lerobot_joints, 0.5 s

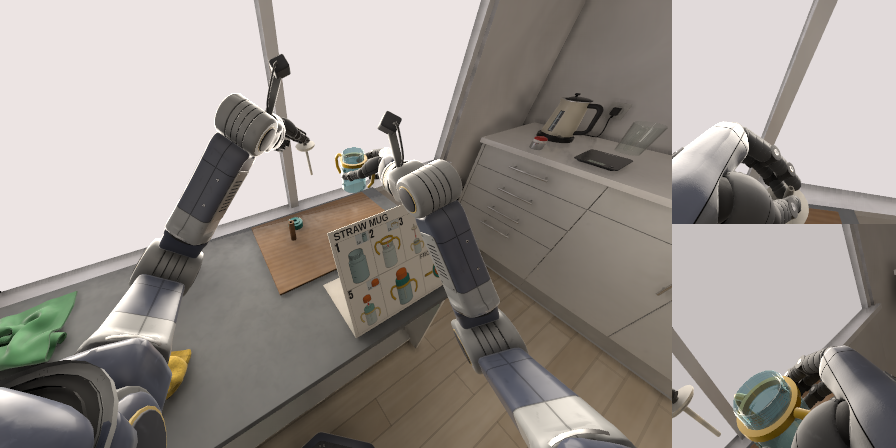R joints 1 60 -31 96 14 -75 87, 608 52 382, 41 78 -47, 90 -41 11, 53, tips 15 14 124, 21 82 126, 4 82 125, -12 80 122, -27 78 109. L joints 30 77 -41 92 24 -87 100, 660 191 427, 70 -48 -53, -59 -80 -5, 3, tips 15 -38 124, 24 -55 126, 6 -56 125, -10 -42 58, -21 -41 53. Torso joints 535. Base. Head 10 40. Camera 118 15 625, 75 13 -65, 17 -99 0
{"right_j1.pos": 0.6, "right_j2.pos": 59.6, "right_j3.pos": -31.2, "right_j4.pos": 96.3, "right_j5.pos": 14.1, "right_j6.pos": -75.4, "right_j7.pos": 87.4, "right_grip.pos": 56, "right_thumb_x.pos": 14.7, "right_thumb_y.pos": 13.6, "right_thumb_z.pos": 124.4, "right_index_x.pos": 21.0, "right_index_y.pos": 81.9, "right_index_z.pos": 125.6, "right_middle_x.pos": 4.1, "right_middle_y.pos": 82.2, "right_middle_z.pos": 125.4, "right_ring_x.pos": -12.2, "right_ring_y.pos": 79.7, "right_ring_z.pos": 121.9, "right_little_x.pos": -27.4, "right_little_y.pos": 78.3, "right_little_z.pos": 109.5, "left_j1.pos": 29.5, "left_j2.pos": 77.2, "left_j3.pos": -41.0, "left_j4.pos": 92.3, "left_j5.pos": 23.7, "left_j6.pos": -86.9, "left_j7.pos": 100.4, "left_grip.pos": 3, "left_thumb_x.pos": 15.0, "left_thumb_y.pos": -38.2, "left_thumb_z.pos": 124.3, "left_index_x.pos": 23.6, "left_index_y.pos": -55.2, "left_index_z.pos": 125.6, "left_middle_x.pos": 5.9, "left_middle_y.pos": -56.4, "left_middle_z.pos": 125.2, "left_ring_x.pos": -10.1, "left_ring_y.pos": -42.2, "left_ring_z.pos": 58.1, "left_little_x.pos": -21.3, "left_little_y.pos": -41.3, "left_little_z.pos": 52.6, "t1.pos": 534.9, "forward.pos": 0.0, "left.pos": 0.0, "turn_left.pos": 0.0, "pan.pos": 9.6, "tilt.pos": 40.2}

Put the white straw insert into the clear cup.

{"right_j1.pos": 0.5, "right_j2.pos": 59.7, "right_j3.pos": -31.1, "right_j4.pos": 96.3, "right_j5.pos": 14.1, "right_j6.pos": -75.5, "right_j7.pos": 87.4, "right_grip.pos": 40, "right_thumb_x.pos": 15.5, "right_thumb_y.pos": 37.9, "right_thumb_z.pos": 120.2, "right_index_x.pos": 20.2, "right_index_y.pos": 68.9, "right_index_z.pos": 124.2, "right_middle_x.pos": 5.2, "right_middle_y.pos": 73.7, "right_middle_z.pos": 123.3, "right_ring_x.pos": -11.9, "right_ring_y.pos": 77.4, "right_ring_z.pos": 122.4, "right_little_x.pos": -27.4, "right_little_y.pos": 78.1, "right_little_z.pos": 109.5, "left_j1.pos": 21.6, "left_j2.pos": 92.2, "left_j3.pos": -36.2, "left_j4.pos": 88.0, "left_j5.pos": 31.6, "left_j6.pos": -95.7, "left_j7.pos": 98.3, "left_grip.pos": 0, "left_thumb_x.pos": 15.0, "left_thumb_y.pos": -46.1, "left_thumb_z.pos": 122.3, "left_index_x.pos": 23.0, "left_index_y.pos": -51.4, "left_index_z.pos": 124.3, "left_middle_x.pos": 5.8, "left_middle_y.pos": -53.0, "left_middle_z.pos": 123.6, "left_ring_x.pos": -10.1, "left_ring_y.pos": -42.0, "left_ring_z.pos": 57.5, "left_little_x.pos": -21.3, "left_little_y.pos": -41.3, "left_little_z.pos": 51.5, "t1.pos": 534.9, "forward.pos": 0.0, "left.pos": 0.3, "turn_left.pos": 0.0, "pan.pos": 9.4, "tilt.pos": 40.2}
